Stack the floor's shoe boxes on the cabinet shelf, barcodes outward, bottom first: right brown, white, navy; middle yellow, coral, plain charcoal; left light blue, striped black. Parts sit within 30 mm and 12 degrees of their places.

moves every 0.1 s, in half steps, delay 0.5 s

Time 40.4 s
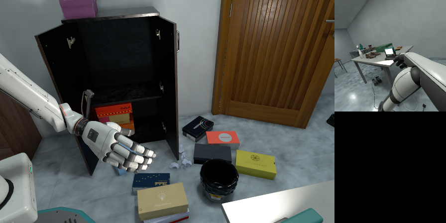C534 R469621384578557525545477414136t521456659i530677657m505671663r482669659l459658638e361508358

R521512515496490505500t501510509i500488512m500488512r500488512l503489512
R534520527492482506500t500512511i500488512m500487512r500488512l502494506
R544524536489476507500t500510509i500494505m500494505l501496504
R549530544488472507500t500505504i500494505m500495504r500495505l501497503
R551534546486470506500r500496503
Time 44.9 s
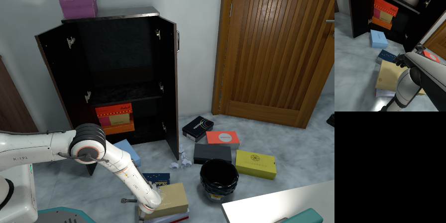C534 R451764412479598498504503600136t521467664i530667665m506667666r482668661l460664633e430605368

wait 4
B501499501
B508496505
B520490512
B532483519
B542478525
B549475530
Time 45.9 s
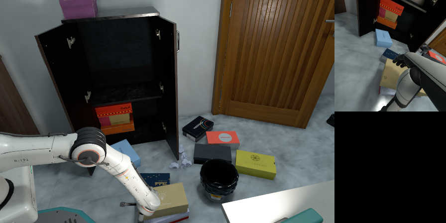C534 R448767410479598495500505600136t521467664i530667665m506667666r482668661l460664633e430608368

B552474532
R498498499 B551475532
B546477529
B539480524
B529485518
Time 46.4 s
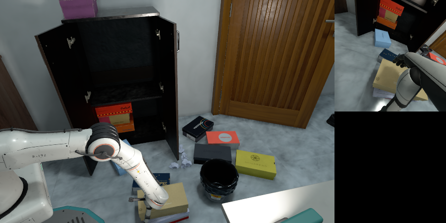C534 R458767417479598494495505600136t521467664i530667665m506667666r482668661l460664633e442608375

B516492510
hold
hold
hold
hold
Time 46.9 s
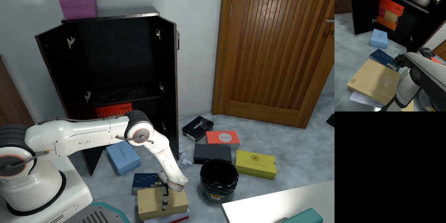C534 R477767435480598492484505599136t521467664i530667665m506667666r482668661l460664633e466608391

hold
hold
R498516501
R498538501
R496554501
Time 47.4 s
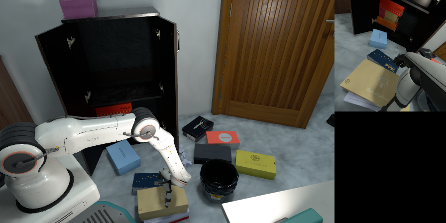C534 R480767438480598491482505598136t521467664i530667665m506667666r482668661l460664633e469608394

R497556503
R497554503
R499546504
R499534502
R500528500
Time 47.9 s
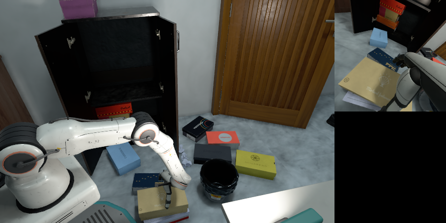C534 R479773438480597491482505598136t521467664i530667665m506667666r482668661l460664633e469612393

R500526500
R500524500501500498500
R500512500
hold
hold
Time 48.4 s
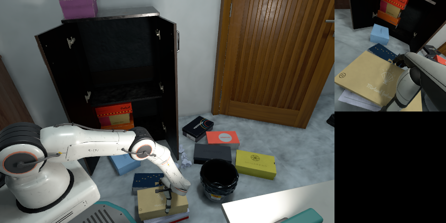C534 R479786439479597491482505598136t521467664i530667665m506667666r482668661l460664633e464628392

hold
hold
Rt500503502i500497502m500497502r500497502l500497503
Rt500505504i500495504m500495504r500495504l500495504
Ri500495504r500495504l500494505
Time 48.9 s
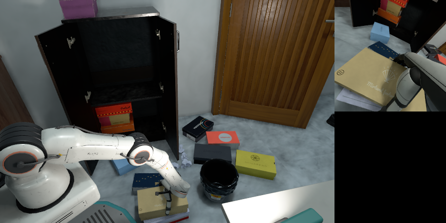C534 R479790439480598491482505598136t521467664i530667665m506667666r482668661l460664633e461634391

Ri500495504m500495504r500495504l499499501
Rt500502501i500494504m500495504r500495504
Rt500502501i500494504m500495504r500494504
R499500498t500503501i500498500m500494503r500494503
Rt500503502m500494503r500493503
Rt500504503m500494503r500494503
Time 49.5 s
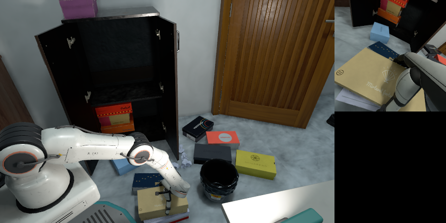C534 R479789439480598491482505598136t521471667i530662669m506663670r482663665l461659638e462634391

Rt500502501m500499500r500501500l500499501
Rt500511503i500495502m500497500r500498500
Rt500523505i500489504m500493500r500496501l500498501
Rt500531506i500484505m500489501r500494502l500498501
Rl500498501
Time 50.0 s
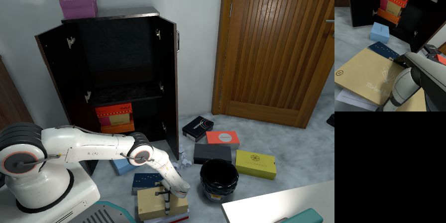C534 R479790439480598491482505598136t521474669i530659671m506655675r482654670l460660637e462634391

Rt499527505m500488502r500493502l500500501
Rt499526505
hold
hold
hold
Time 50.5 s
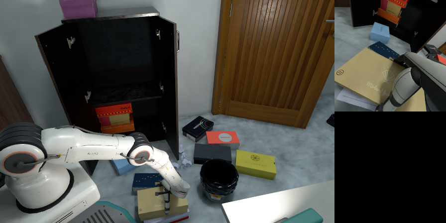C534 R479790439480598491482505598136t522480671i530656671m505655675r482655670l460658638e462634391

R500498500
R500488500
R499474502
R501458502t497525505m501487502r501493502l500498501
R502450501
R502440501
R500428500
R500412500
R498402499499504502500
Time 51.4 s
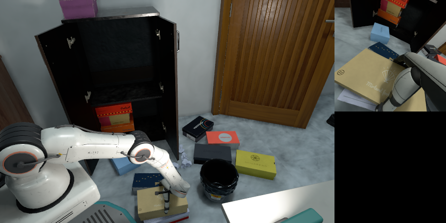C534 R479787439480598491482505598136t523480672i530656671m505655675r482654670l460658638e463631391

R495396503499512502500
R491398508499520502500
R489408516499528502500
R487424521499532504500
R487434523499534504500t497524504i499487504m502488501r501493502l500500501
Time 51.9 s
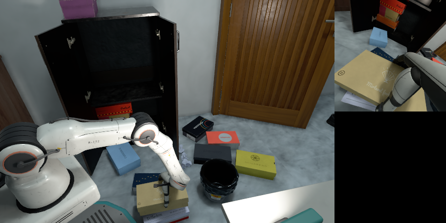C534 R479770439481598492482505598136t521480672i530655672m505654676r482654671l460656639e469610394

R489436524499534502500
R490438520498534501500
R492442519499532502500
R494444519500534500500
R494446519500534500500t497523504i499486504m501487502r501492502l500498501
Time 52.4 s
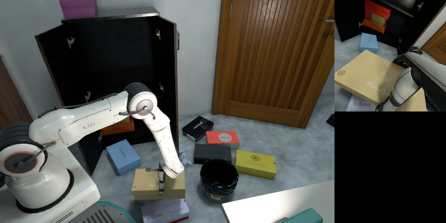C534 R477745442480598496504505600136t521480672i530655672m505654676r482654671l460656639e468583396

R495446517500534500500
R498448514500534500500
R503452511499532502500
R505454512499532502500l500498502
R505456512500534500500
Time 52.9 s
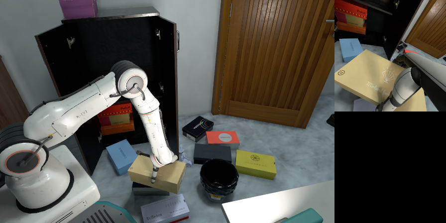C534 R475729448479598503537505593136t521481672i530656672m506654675r483654670l460657639e461565400

R505458510498534499500
R508460509498534499500t496523504l500495503
R510462507500534500500l500492505
R513466506500534500500l500499500
R515468505500534500500t496523504l500499501
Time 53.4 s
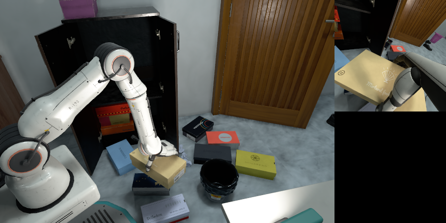C534 R475716452481598510566505575136t522481672i530655672m506654675r483654670l460656640e452552403

R518468503498534499500
R520470502498534499500
R520472502499532498500l500493505
R521476500499530498500
R519480499500526500500
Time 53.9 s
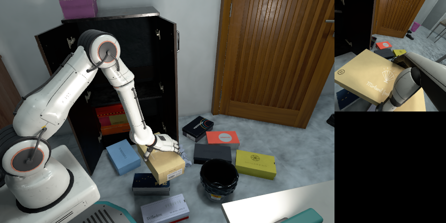C534 R477706455485598516587506549136t522481672i530655672m505654676r483653671l460654641e442542405

R518484497500522500500t495522504r500493502l501495503
R513488498501516498500
R511490499499512498500
Rt494523504m502487502l501500500
hold
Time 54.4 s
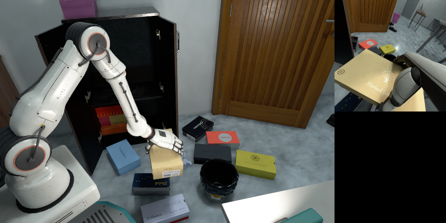C534 R482699455491598519598506519136t522480672i529655672m505654676r483653671l460654642e435537406

hold
Rt496522503r500492502l500494504 B501503501
R501496498502500501500 B503510505
B507520510
B512530515
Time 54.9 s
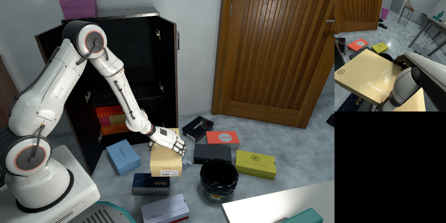C534 R486697455494598520600505504136t522480672i529655672m506654676r482653671l460654641e433537407

B516539520
B518547525
B519553527
R498496499 B521558530
B522561531
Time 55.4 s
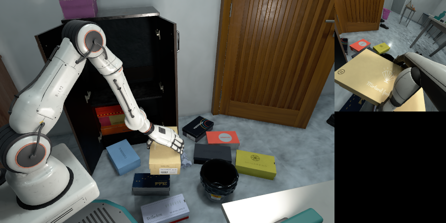C534 R482697461493598521600506506136t521481672i529655671m506654676r482653671l460654641e431537411

B523562532
Rt494521503m501486502r501491503l501496503 B522560531
B521558530
B519552527
Rr500490503l500498501 B518546524
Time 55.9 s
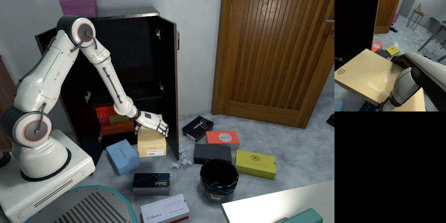C534 R459697496491598520599506515136t521481672i529655671m506654676r482653671l460654641e413537442

B515539520
B511530516
Ri501486505r501492502 B507520511
B504509505
hold
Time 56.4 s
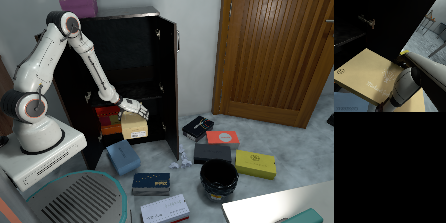C534 R427697535489598519596505526136t521481672i529655672m506654676r482653671l461653642e387537476

hold
Rt493521503l499500500
hold
hold
R515490505501504498500
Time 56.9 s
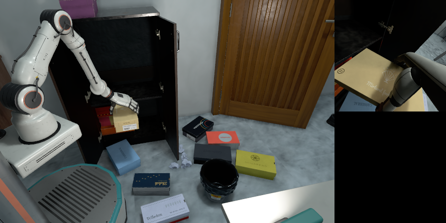C534 R410697552489598518595505531136t522480672i529655672m506654676r482653672l461652642e374537490

R533484510501508498500
R550478515499510498500
R560474516499512496500
R571468519499516496500
R578466519499518498500
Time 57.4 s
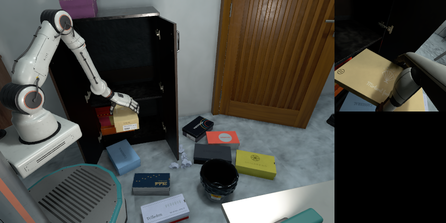C534 R411697551488598518595505531136t521480672i530655672m506654676r482653672l461653642e374537490

R575464520500516500500
R566466518501514502500
R556468517502512501500
R547472512502510501500t494520503i501485504m501486502r501491502l498500500
R536478505502506501500
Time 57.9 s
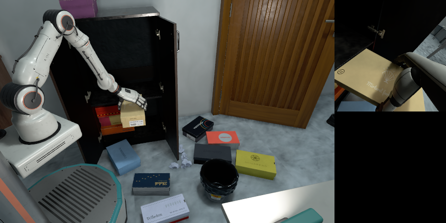C534 R427691556493598518598503519136t521480672i530656672m506654676r482653672l461653642e377537489

R527486500502504501500
R515492498
R506494500
hold
hold
